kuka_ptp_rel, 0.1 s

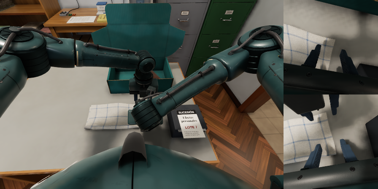R joints 93 14 -116 124 52 -82 121, 367 -28 45, 47 -2 -88, -4 -100 0, 46. L joints 93 5 -111 80 99 -72 -109, 454 -27 44, -4 2 -100, -3 -100 -2, 48. Torso joints 385. Base. Head -3 49. Camera 108 -4 490, 66 -3 -75, -5 -100 0

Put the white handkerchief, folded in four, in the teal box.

R: PTP_REL {A1 0.01, A2 0.09, A3 -0.02, A4 0.04, A5 -0.04, A6 0.06, A7 -0.02}
L: PTP_REL {A1 -0.04, A2 -0.13, A3 0.02, A4 -0.21, A5 0.03, A6 -0.06, A7 -0.08}
L: GRIP(49.0)
